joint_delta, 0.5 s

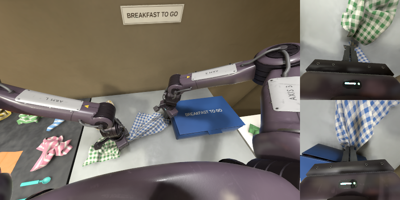R joints 103 36 -127 108 -56 3 45, 434 -157 77, -2 5 -100, 92 40 1, 2. L joints 102 32 -127 129 -56 -12 -65, 311 109 76, 1 -5 -100, 91 41 -1, 2. Torso joints 764. Base. Head -8 52. Camera 130 -11 668, 61 -9 -79, -14 -99 0

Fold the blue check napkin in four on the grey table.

R413486528501480406468502 L419432478493492422611502 B500500500
